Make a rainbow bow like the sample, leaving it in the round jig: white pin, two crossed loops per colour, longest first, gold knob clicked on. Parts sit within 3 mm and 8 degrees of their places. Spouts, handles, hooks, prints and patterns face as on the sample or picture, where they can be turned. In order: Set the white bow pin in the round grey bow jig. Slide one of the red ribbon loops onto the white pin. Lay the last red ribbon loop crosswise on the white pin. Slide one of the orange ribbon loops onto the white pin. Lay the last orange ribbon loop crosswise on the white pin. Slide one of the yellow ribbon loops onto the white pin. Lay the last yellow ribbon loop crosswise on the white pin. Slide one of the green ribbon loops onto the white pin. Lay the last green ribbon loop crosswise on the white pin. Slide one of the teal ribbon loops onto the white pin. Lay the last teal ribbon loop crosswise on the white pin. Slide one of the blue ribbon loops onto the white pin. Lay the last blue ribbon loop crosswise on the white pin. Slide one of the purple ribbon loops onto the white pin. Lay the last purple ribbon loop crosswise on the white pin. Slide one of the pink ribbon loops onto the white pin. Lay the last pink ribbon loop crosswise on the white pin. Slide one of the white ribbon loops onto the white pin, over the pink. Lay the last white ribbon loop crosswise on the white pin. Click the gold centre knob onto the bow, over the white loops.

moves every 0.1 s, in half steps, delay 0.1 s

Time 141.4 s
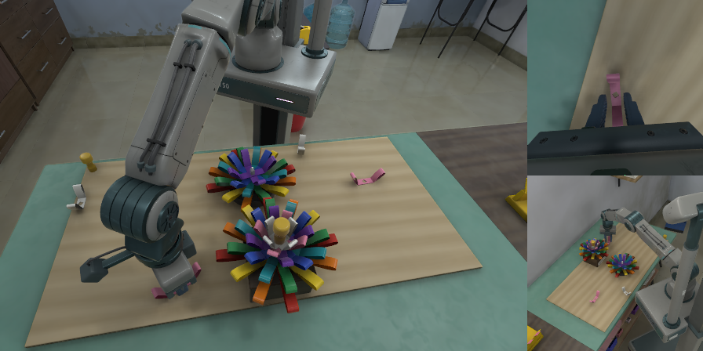C547 R464632301500600500440500580026e488533376

R500518500
hold
R502502501
R502500501500500500487
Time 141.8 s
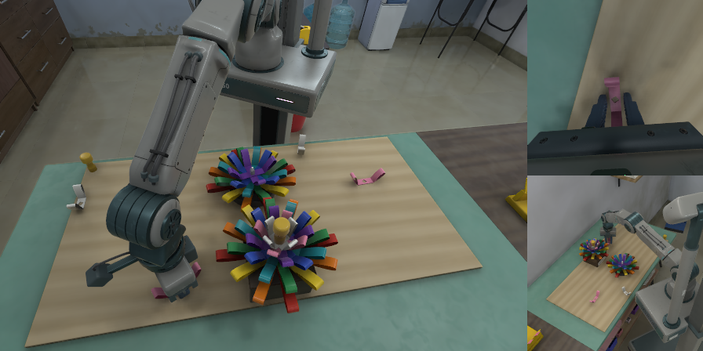C547 R464635301500600500440500580026e488536376

hold
R500500500
hold
R500500500500500500495
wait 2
R502480507500494500500
